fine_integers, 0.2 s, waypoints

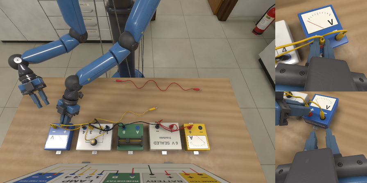R 473 -359 925, 70 41 -59, 51 -86 0, 23. L 557 -250 881, 62 -35 -71, -49 -87 0, 11. Base. Camera 754 111 1577, -48 0 -88, -1 100 0
47258,-35901,92468,-25144,-6878,-12855,2330,55745,-25042,88074,26457,-6979,10984,1130,0,0,0

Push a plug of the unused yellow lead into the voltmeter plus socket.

47263,-35906,92460,-25143,-6877,-12855,2330,55761,-25050,87443,26450,-6986,10958,32,8,6,0
